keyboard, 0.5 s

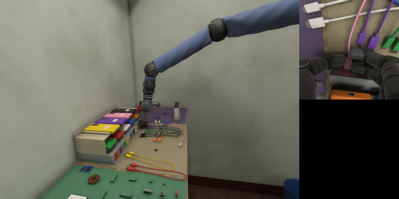R -52 383 917, -16 98 6, -16 4 -99, 6, tips 0 -17 158, 15 8 160, -15 14 159. Base. Camera 1200, -1 23 97, 100 5 0

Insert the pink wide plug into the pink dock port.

> a5 w1 x6 thumb 0 4 -2 index 0 -3 -2 middle 0 -2 -2
